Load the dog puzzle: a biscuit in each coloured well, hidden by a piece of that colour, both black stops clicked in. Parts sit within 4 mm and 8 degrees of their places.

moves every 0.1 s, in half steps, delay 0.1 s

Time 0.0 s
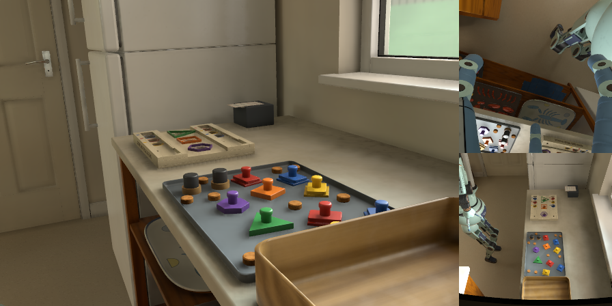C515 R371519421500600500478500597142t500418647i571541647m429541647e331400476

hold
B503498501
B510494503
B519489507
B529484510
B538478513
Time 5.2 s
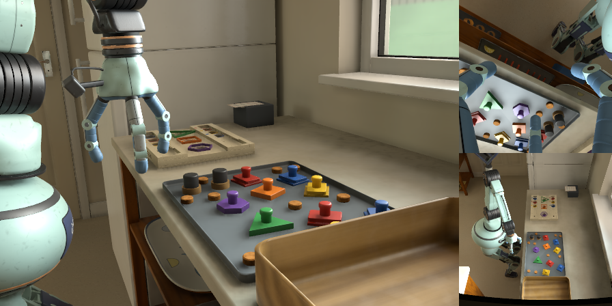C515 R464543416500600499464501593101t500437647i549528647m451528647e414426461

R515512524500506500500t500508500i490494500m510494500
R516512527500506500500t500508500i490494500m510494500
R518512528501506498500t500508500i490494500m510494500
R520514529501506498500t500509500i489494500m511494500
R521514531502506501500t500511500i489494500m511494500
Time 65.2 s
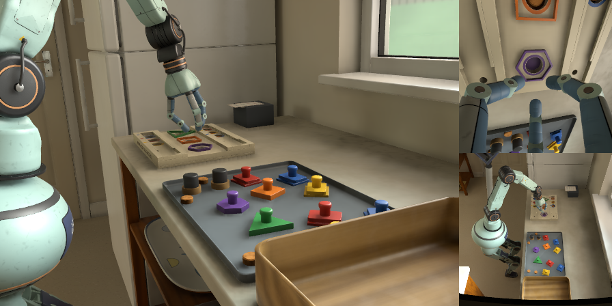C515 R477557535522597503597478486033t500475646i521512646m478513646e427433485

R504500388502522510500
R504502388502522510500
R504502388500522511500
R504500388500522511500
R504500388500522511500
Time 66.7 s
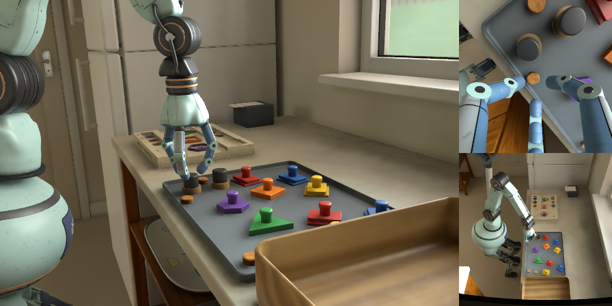C515 R480563454500600501577500437033t500475646i521512646m478513646e429430463

hold
hold
hold
R501512503
R501526503
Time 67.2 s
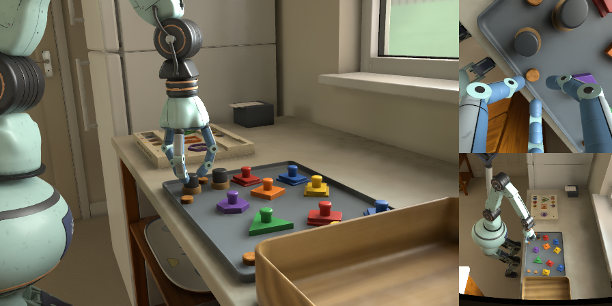C515 R480564454500600500577500436033t500475646i521512646m478513646e431431463

R499540502
R499550502t500505500i496498500m504498500
R500544500
R500532500i496498500
R498516499t500505500i496498500m504498500
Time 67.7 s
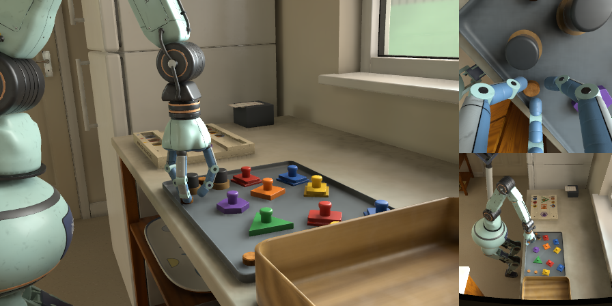C515 R480575454500600500577500436026t500479646i518511646m481511646e440436462

R498506499t500499500i496498500m499500500
Ri496498500
Rt500499500i496497500m499499500
Ri496498500
Ri497498500
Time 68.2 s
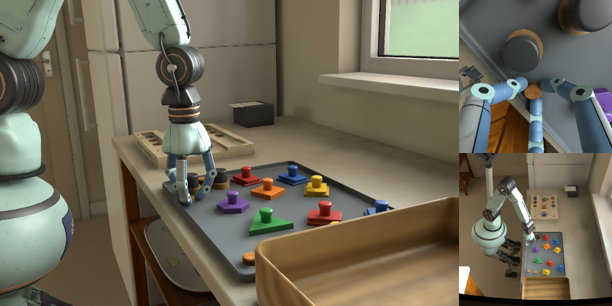C515 R480576454500600500577500436022t500479647i513508646m481512646e441436462

Ri496498500
Rt500503499i498498499m503498499
Rt500505498i496497497m506496497
hold
Ri496497498m506496498
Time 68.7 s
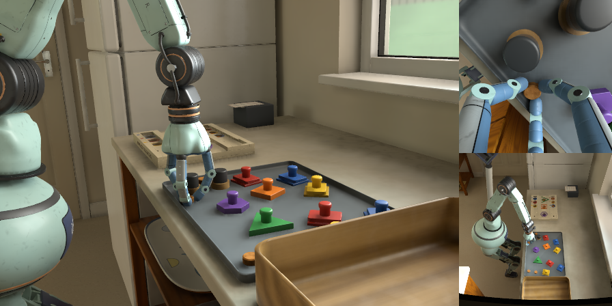C515 R480576454500600500577500436020t500480646i511507646m482511646e441436462

R500500500i496498499m504497499
R500492500t500503499i497499499m503497499
R500478500t500502499i498499499m502498499
R500458509t500501500i500499500m501499500
R501442522
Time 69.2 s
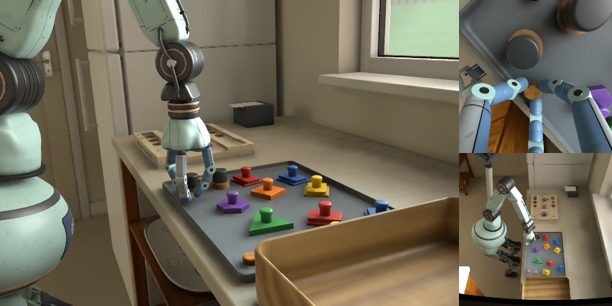C515 R480571455500600500577500436021t500480646i512507646m482511646e436433462

R501446551
R502462578i499500499
R502480597
R502492606
R502498613
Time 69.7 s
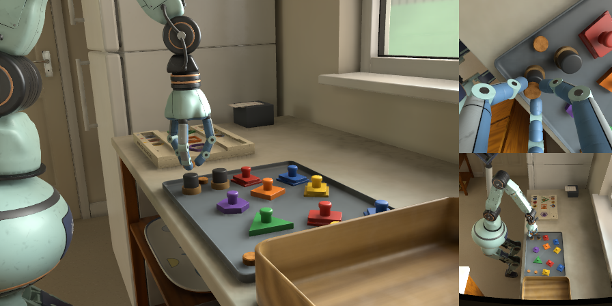C515 R480562476500600499577500436022t500479647i512507646m481512647e428430468

R502500608
R502502608
R502502613
R504502614
R504500614
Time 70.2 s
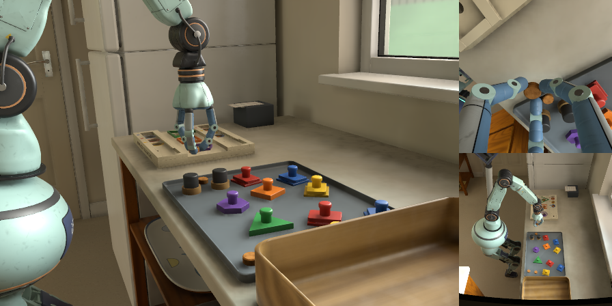C515 R480562506500600499577500436022t500479647i512507646m481512647e432433477

R502500613
R501502610
R503504605
R503508600
R501518580
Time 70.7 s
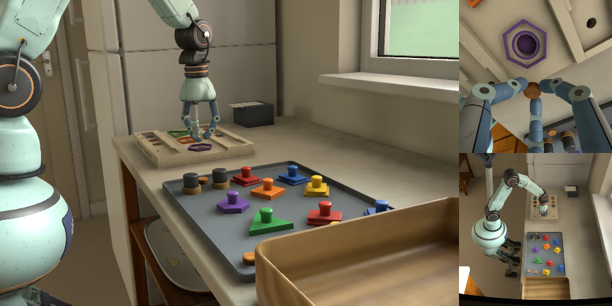C515 R481562535500600500577500436022t500479647i512507646m481512647e437440490

R502528560
R500532533
R500528511
R500516500
R501506498
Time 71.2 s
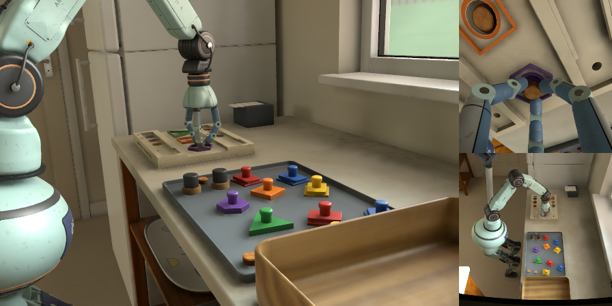C515 R480569544500600500577500436022t500479647i512507646m481512647e440445497

hold
R500500500
hold
R497500501
Ri500499500
R497500501t500501500i500499500m500499500
Rt500499500i501501500m499500500
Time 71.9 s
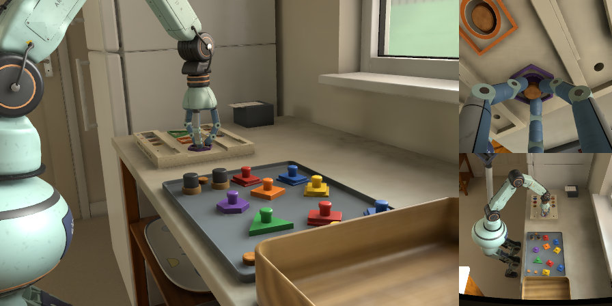C515 R480569544500600500577500436022t500479647i512507646m481512647e440445497

Rt500497500i503502500m497502500
Rt500495500i504503500m495503500
Rt500494500i509505500m495503500
Rt500497500m498501500
hold
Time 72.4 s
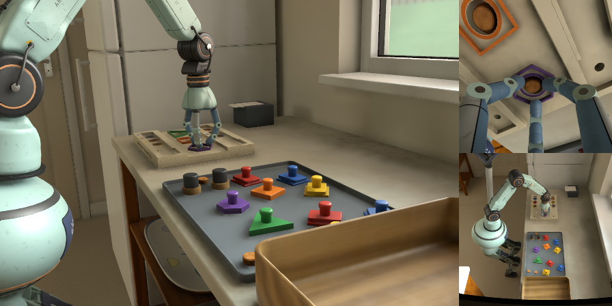C515 R480569544500600500577500436035t500474647i519511646m476514647e440445497

Ri504502501
hold
Rm500499500
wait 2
R502498496493500492500
R505498494485500484500i502501500
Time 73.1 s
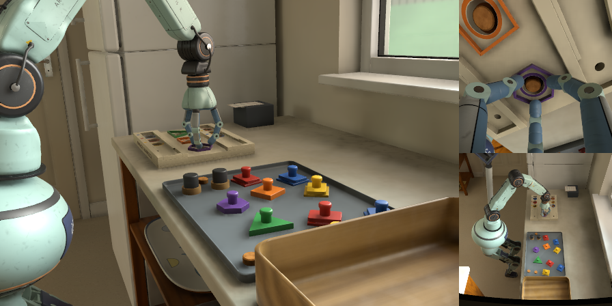C515 R480569543502600498577497436037t500474647i523513647m477513647e439445497

R507498490479500478500i501501500
R508498486477500472500
R508496486475500469500
R508496488476498470500
R506502492480498476500
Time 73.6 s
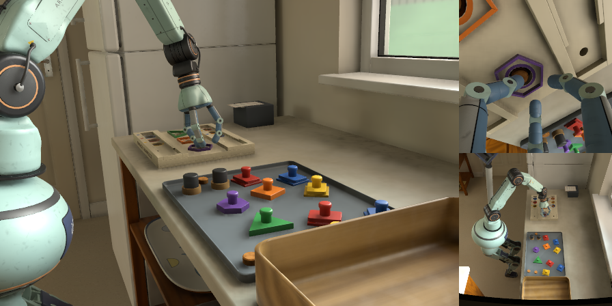C515 R483568540526594479573466440037t500474647i523514647m477513647e436446502

R504508495486500483500
R500510500
R496510505
R497508507
R501504507t500496501
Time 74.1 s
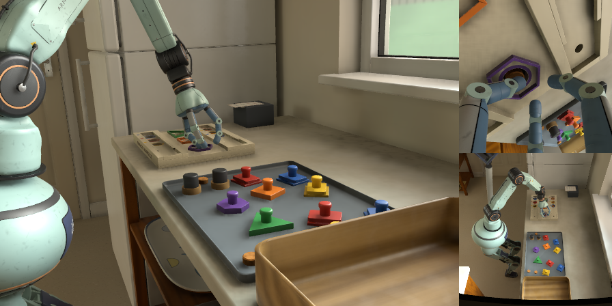C515 R483570540533590473570457442035t500477645i523514647m477513647e435448506

R505498502
R507494499t500494502
R505488498
R501484498t500497501
R500482500t500501500
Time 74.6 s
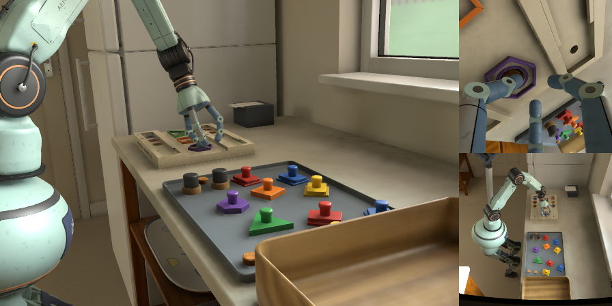C515 R484567540533590473570457442039t500472647i523514647m477513647e435447505

R500482500
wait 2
R500500500
hold
R500498500
R500490500501500503500
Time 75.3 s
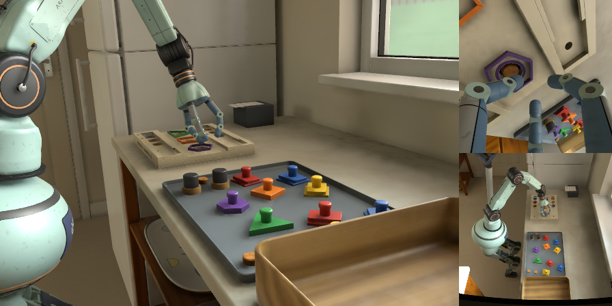C515 R484565540533590473570457442038t500473647i523514647m477513647e434446504

R501480498504498506500
R501470492506492511500
R501466487506484516500
R502476481503476517500
R502488477499468517500
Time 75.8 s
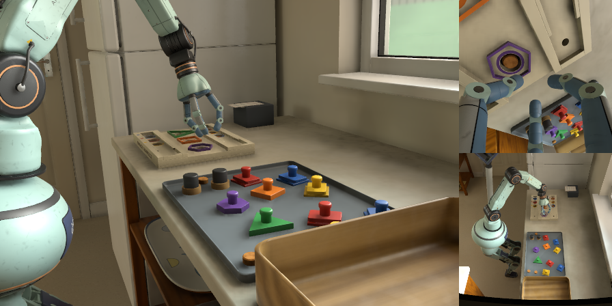C515 R484558538527594479578466447038t500473647i523514647m477513647e433441496

R501494474496466514500
R501496474494466513500
R501498474495466511500
R500500476495464511500
R498500475495464511500
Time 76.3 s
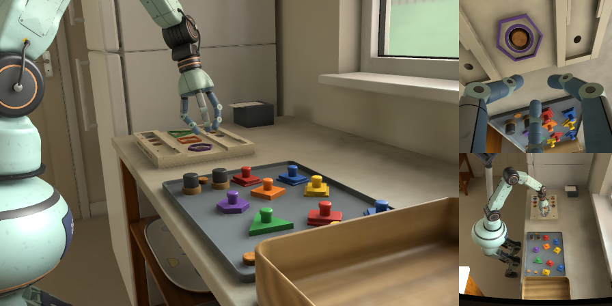C515 R484557531521596483594475477038t500473647i523514647m477513647e432438491

R501500474496464509500
R501500474498464510500
R501500474498466510500
R501500474496466509500
R500500476496464509500
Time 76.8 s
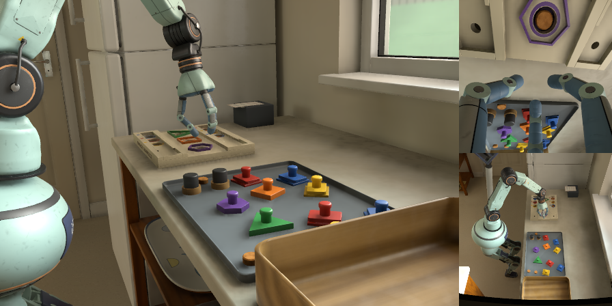C515 R484557524518597486598484510038t500473647i523514647m477513647e431436486

R500500476498464510500
R501500474498464510500
R501500474497464507500
R501500474497464507500
R500500476499464508500
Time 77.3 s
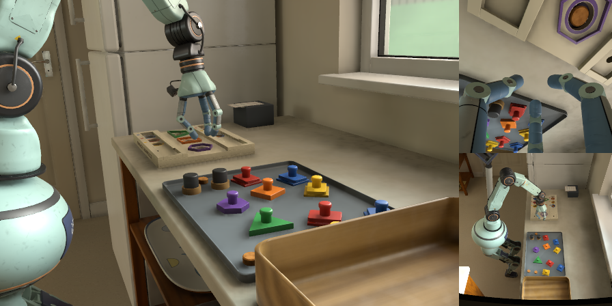C515 R485557517514598489590492543038t500473647i523514647m477513647e431434482

R500500476499464508500
R501500474499464508500
R501500474499464508500
R500500476499464506500
R501500474499464506500
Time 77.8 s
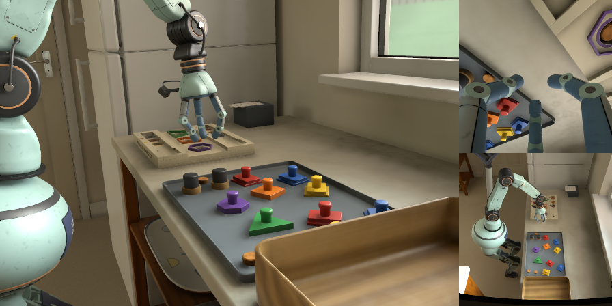C515 R485557511510599492571499571038t500473647i523514647m477513647e430433479

R501500474499464506500
R499502473501462507500
R500502476501464507500
R500500476499464506500
R501500474499464506500
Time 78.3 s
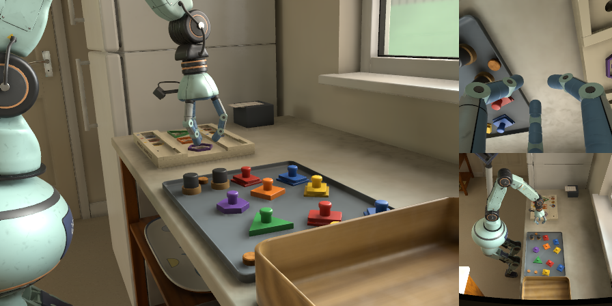C515 R485558504506600495543502590038t500473647i523514647m477513647e429432476

R501500474502462505500
R501500474502464505500
R499502473502464505500
R500504471502462505500
R501506468501464503500
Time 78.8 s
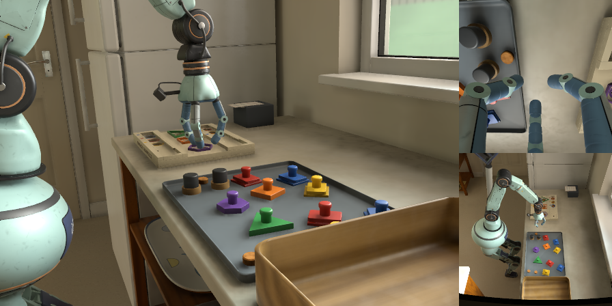C515 R485558497503600498509501600038t500473647i523514647m477513647e429432473

R500508465501464503500
R499512462501462503500
R500516461501464503500
R501516459501468503500
R500514465500474500500
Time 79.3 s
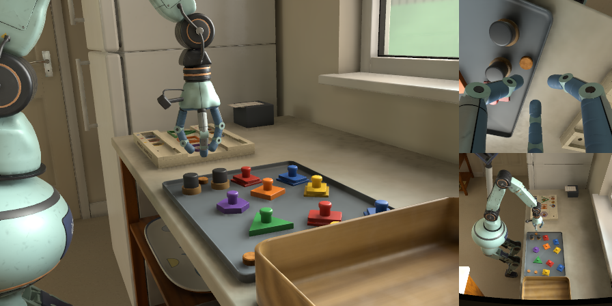C515 R485561487500600500475500597038t500473647i523514647m477513647e431432471

R500512476500482500500
R499506488
hold
hold
hold
R500502504506500501500
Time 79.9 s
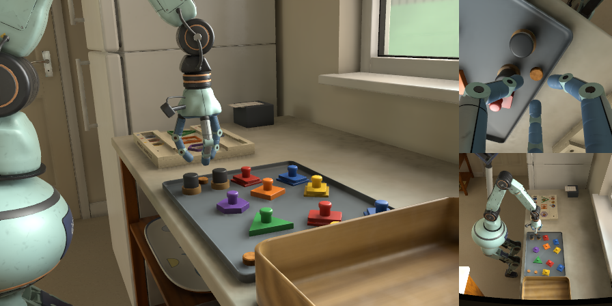C515 R485563482500600500465500594038t500473647i523514647m477513647e432432470

R499504508515500505500
R494504513524500511500
R493506516530500511500
R494508517534500511500
R494508517534500513500
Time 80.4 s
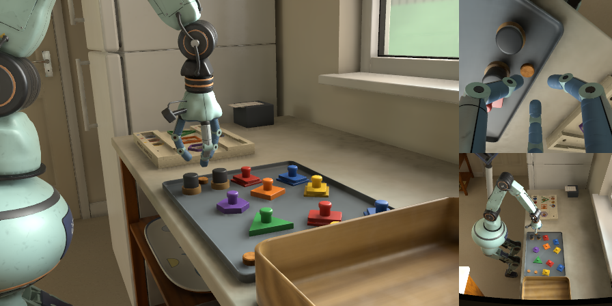C515 R483564486493598519466479592038t500473647i523514647m477513647e437434468

R496514518532500512500
R498518514527500508500
R499520508515500505500
R499522502
R500518496
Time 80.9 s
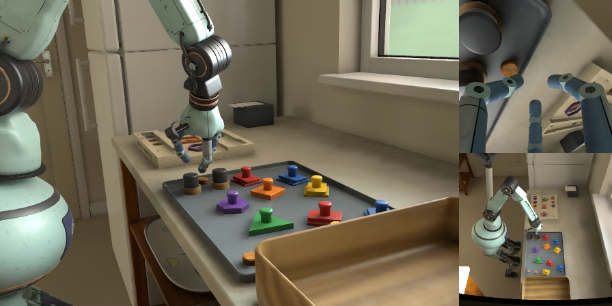C515 R482569490485590540468457585038t500473647i523514647m477513647e446439466

R501512492
R501508487
R500504485t500498500
R498502484
R498500486t500496501
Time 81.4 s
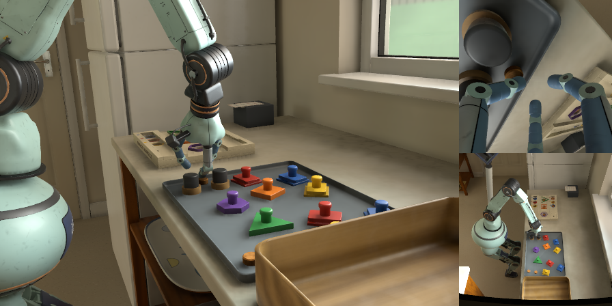C515 R483571487485590540468457585036t500476646i523514647m477513647e447440464

R497490492t500495502
R498480499
R500468500493500497500t500499501
R502464496484500493500t500501500
R500478489474500490500t500502499
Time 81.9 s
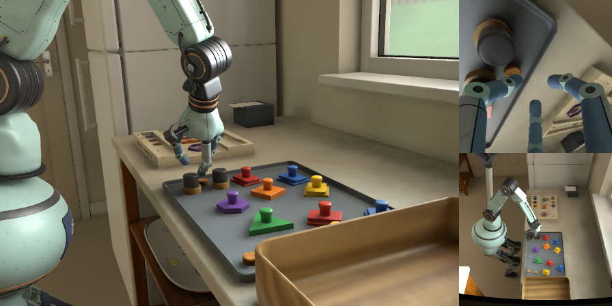C515 R482566485487592537468461586039t500472647i523514647m477513647e440436465

R503496484467500490500
R506504481464500488500
R506504481466500489500
R504504486472500489500
R504502491477500492500
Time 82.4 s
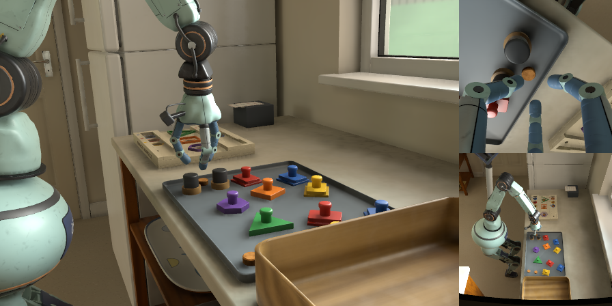C515 R484565480497600508465491593037t500474646i523514647m477513647e434433469

R502502495486500496500
R502500496495500498500
hold
hold
hold
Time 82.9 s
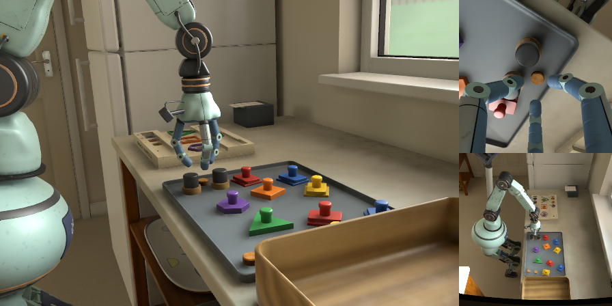C515 R484565479500600500465500594037t500474646i523514647m477513647e433433469

hold
R501498503t500501500i498499499m502499499
R500494504
R501492507m502499499
R502492505
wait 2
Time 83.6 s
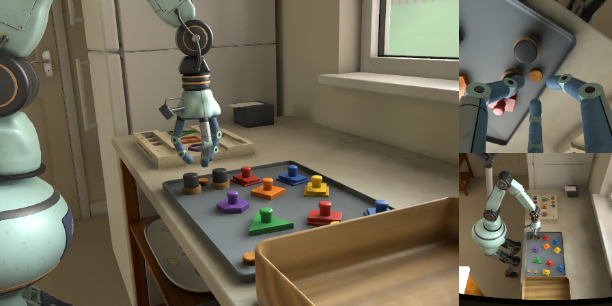C515 R485563480500600500465500594034t500475646i522513646m478512646e432432469

hold
R499508502t500503499i496498499m504498499
R499516502t500504499i495497499m505497499
R500528500
R500538500t500498501i502501501m497502501
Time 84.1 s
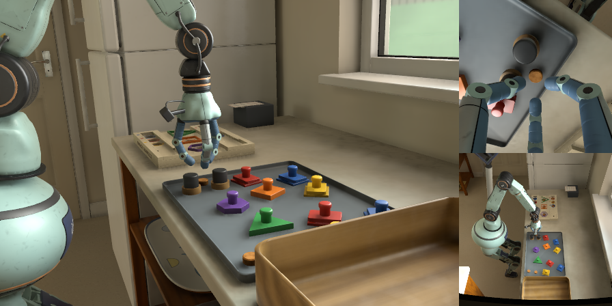C515 R485567480500600500465500594026t500478646i518511645m482510645e435433470

R500544500t500497501
R500540500t500503501i499499502m502499502
R498532499i497498501m503498501
R500520500t500505500
R500510500t500505500i495497500m506497500
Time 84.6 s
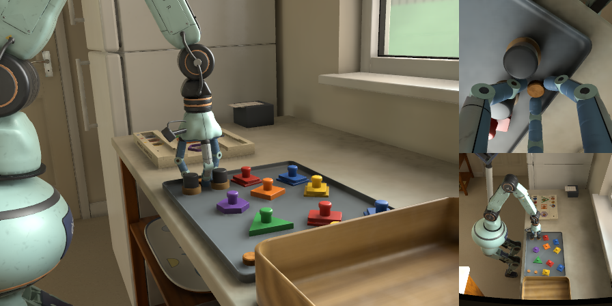C515 R485576480500600500465500594024t500480647i518510647m483510647e442438472

Rt500505500i495497500
Rt500501500i499500500m501500500
Rt500503498i495497497m504497497
Rt500504497i494497496m506497496
hold
R500504500i495497498m504497498
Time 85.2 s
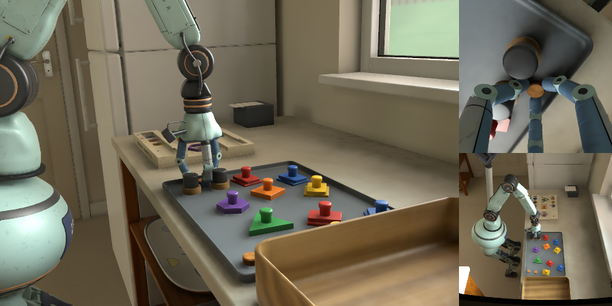C515 R485576480500600500465500594021t500482646i516509646m484509646e442438472

R500496500t500502499i497498499m503498499
R499482502t500502500
R498458505t500501500i499499500m501500500
R494440513500498500500t500501500
R483444538500496500500
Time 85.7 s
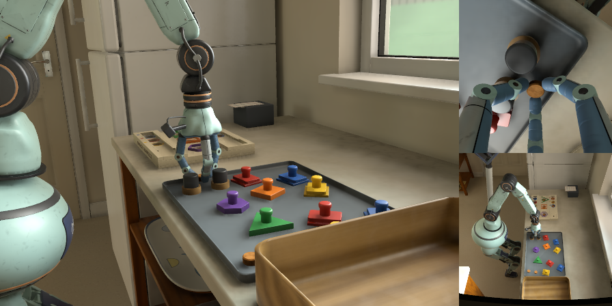C515 R484570481500600500465500594022t500481647i517509647m484510646e435434471

R471460564500496500500
R462476584500494500500
R459488591500494500500
R459496596501494503500
R459500596501494503500
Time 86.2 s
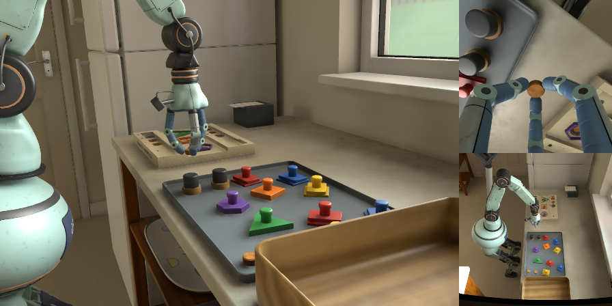C515 R475561500501600499460501592022t500481647i517510647m484510647e427431475

R456502598502492501500
R456502597502492501500
R459502596502494501500
R459502596502494501500
R456500597502494501500
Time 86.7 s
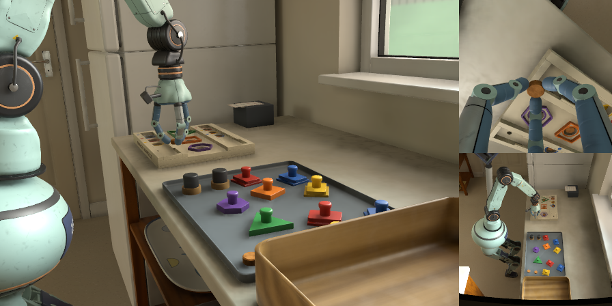C515 R463562527500600499455501589022t500481647i517510647m484510647e427433484

R456500597502494501500
R456502598502492501500
R458502597502492501500
R459500596502494501500
R458500597502494501500i498500499m501498499
